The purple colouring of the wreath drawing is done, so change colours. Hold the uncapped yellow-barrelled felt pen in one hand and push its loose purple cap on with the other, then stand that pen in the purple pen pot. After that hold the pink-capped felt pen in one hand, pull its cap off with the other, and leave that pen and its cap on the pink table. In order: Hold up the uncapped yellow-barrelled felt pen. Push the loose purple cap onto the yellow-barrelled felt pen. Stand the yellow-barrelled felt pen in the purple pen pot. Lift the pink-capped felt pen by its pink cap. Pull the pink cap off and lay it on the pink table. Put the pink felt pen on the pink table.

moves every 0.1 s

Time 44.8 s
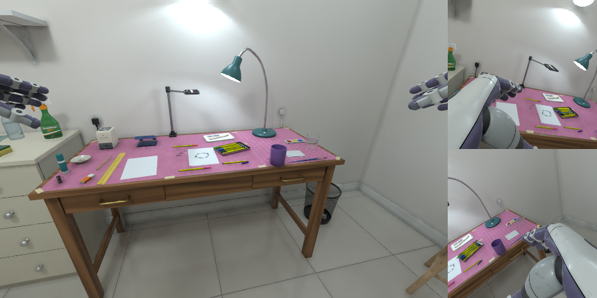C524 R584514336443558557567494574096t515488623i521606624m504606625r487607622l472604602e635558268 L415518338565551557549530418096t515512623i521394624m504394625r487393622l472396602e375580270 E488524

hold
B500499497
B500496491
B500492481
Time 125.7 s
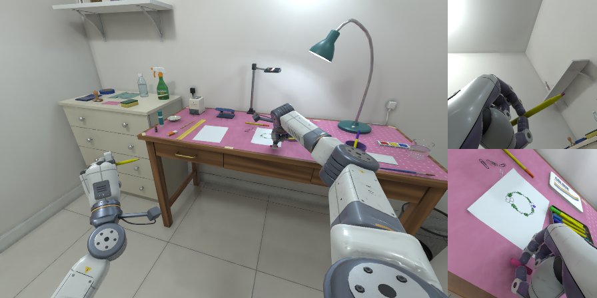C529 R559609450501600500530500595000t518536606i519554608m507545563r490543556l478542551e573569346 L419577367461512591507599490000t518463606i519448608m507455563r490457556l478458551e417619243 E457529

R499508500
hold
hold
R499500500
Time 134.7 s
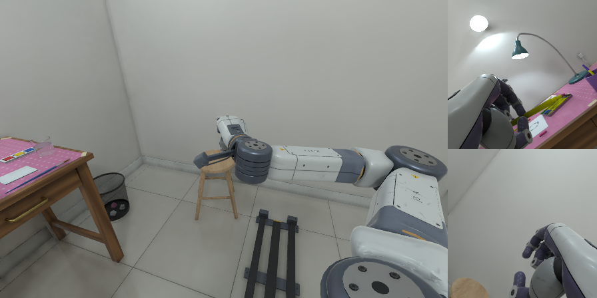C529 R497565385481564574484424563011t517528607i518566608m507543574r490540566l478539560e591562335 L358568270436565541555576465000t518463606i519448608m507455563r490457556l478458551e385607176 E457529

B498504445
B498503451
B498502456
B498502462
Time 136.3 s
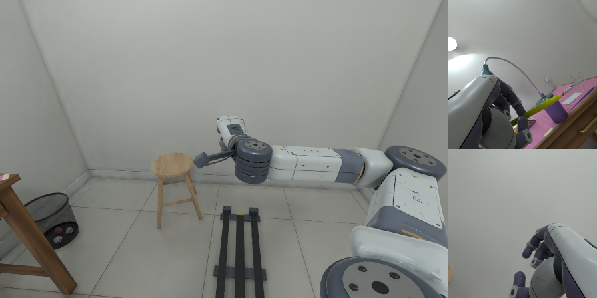C529 R497566385481564574484424563011t517528607i518566608m507543574r490540566l478539560e594562333 L358568270436565541554576465000t518463606i519448608m507455563r490457556l478458551e384607178 E457529

E519500
E545500
E578500
E609500
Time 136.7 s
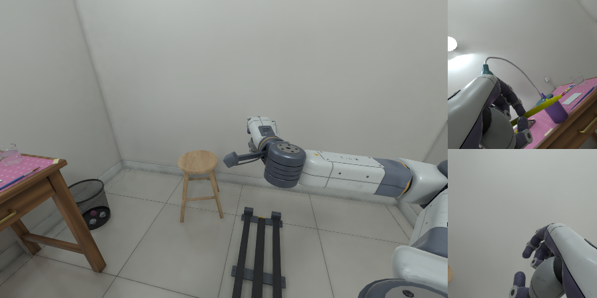C529 R528566382496564576497424564011t517528607i518566608m507543574r490540566l478539560e612562312 L369568297445565553546576455000t518463606i519448608m507455563r490457556l478458551e377607201 E468529

E635500
E653500
E662500
E659500
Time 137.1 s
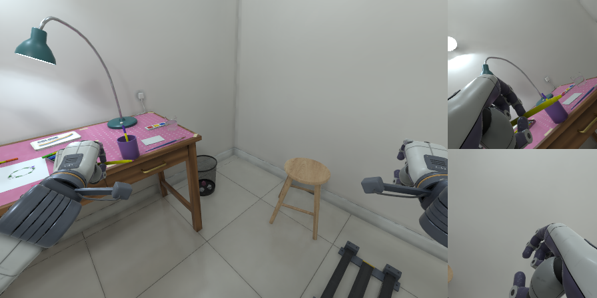C529 R613566336541564564535424554011t517528607i518566608m507543574r490540566l478539560e641562230 L434568359487565575511576436000t518463606i519448608m507455563r490457556l478458551e384607277 E504529

E647500
E626500
E596500
E560500
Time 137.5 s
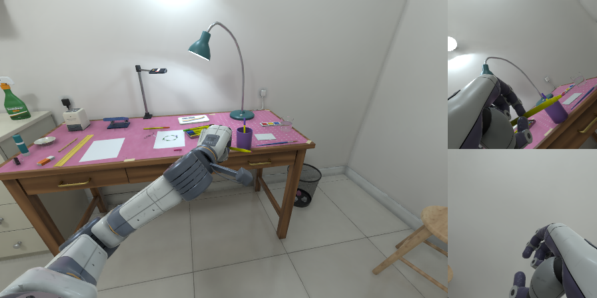C529 R651566266568564536557424530011t517528607i518566608m507543574r490540566l478539560e624562160 L508568374525565572478576439000t518463606i519448608m507455563r490457556l478458551e424607328 E534529

hold
hold
hold
hold
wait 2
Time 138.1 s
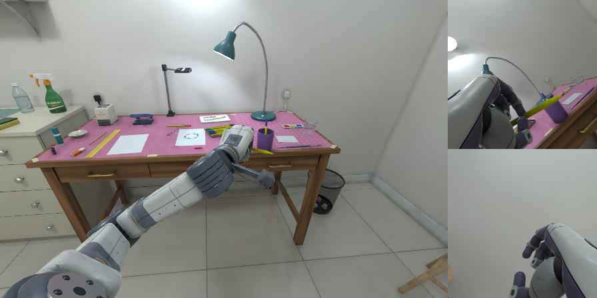C529 R654566255570564531559424526011t517528607i518566608m507543574r490540566l478539560e619562151 L518568373530565570474576441000t518463606i519448608m507455563r490457556l478458551e431607332 E538529

L490502508498498500500
L479505517496496500500
L466508527495494500500
L459510532494493500500
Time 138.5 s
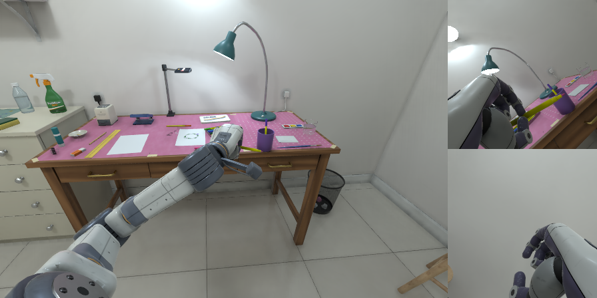C529 R654566255570564531559424526011t517528607i518566608m507543574r490540566l478539560e619562151 L509571381526568568478573435000t518463606i519448608m507455563r490457556l478458551e425606331 E538529

L455511535493492500500e463487487
L455511536492491500500e467486488
L456511535493491500500
L456511535493492500500
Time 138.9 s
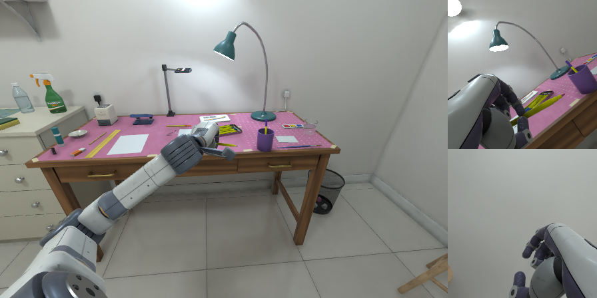C529 R654566255570564531559424526011t517528607i518566608m507543574r490540566l478539560e618562151 L491575394519575563486566426000t518463606i519448608m507455563r490457556l478458551e412601326 E538529

L455511535493492501500
L455511535493492501500
L455511536493491500500
L456512536492491500500
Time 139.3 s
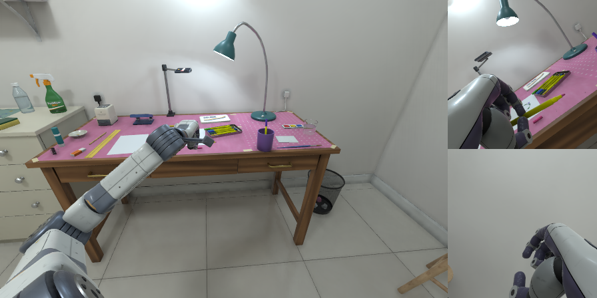C529 R654566255570564531559424526011t517528607i518566608m507543574r490540566l478539560e619562151 L473580408512581557494558419000t518463606i519448608m507455563r490457556l478458551e406599322 E538529

L456511536492491500500e493490500
L456511536492492501500
L456512536492492500500
L458514537491492500500t503481490i506521479
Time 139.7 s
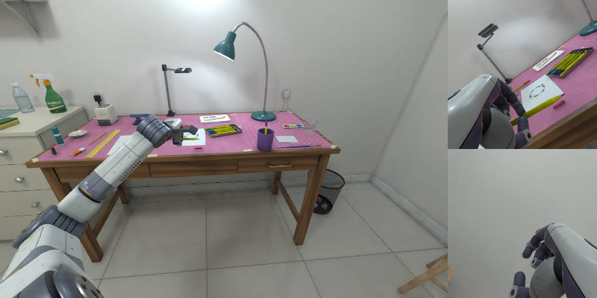C529 R654566255570564531559424526011t517528607i518566608m507543574r490540566l478539560e619562151 L456585422506587548503548413000t518463606i519448608m507455563r490457556l478458551e404595323 E538529

L460517540489493500500
L464519541486494500500
L472522539484496500500
L482525536482498499500
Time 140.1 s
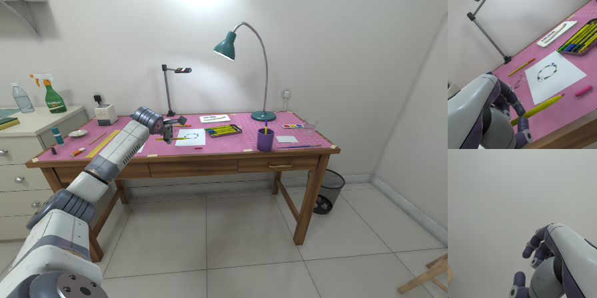C529 R654566255570564531559424526011t517528607i518566608m507543574r490540566l478539560e619562152 L442593437504595531509530405000t518463606i519448608m507455563r490457556l478458551e408589329 E538529

L492527533481500499500
L497528531480501499500
L500528527482501499500
L502528522486501500500
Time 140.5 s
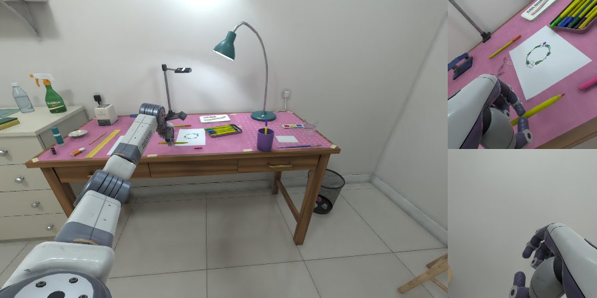C529 R654566255570565531559424526011t517528607i518566608m507543574r490540566l478539560e619562151 L440605447507600505509504400000t518463606i519448608m507455563r490457556l478458551e426583342 E538529

L502526513492501500500
L502522505
L500515501500500501500
L501509500
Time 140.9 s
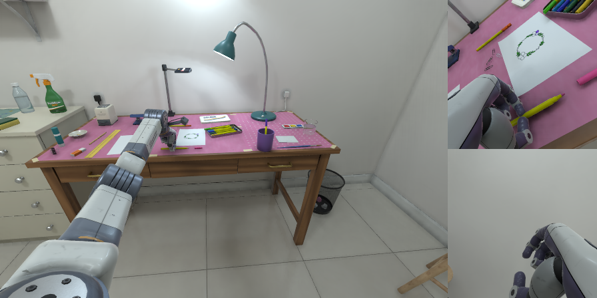C529 R654566255570564531559424526011t517528607i518566608m507543574r490540566l478539560e619562151 L441612449507600500508499400000t518463606i519448608m507455563r490457556l478458551e433581345 E538529

hold
L501501500
hold
hold
Lt501490496i503513491
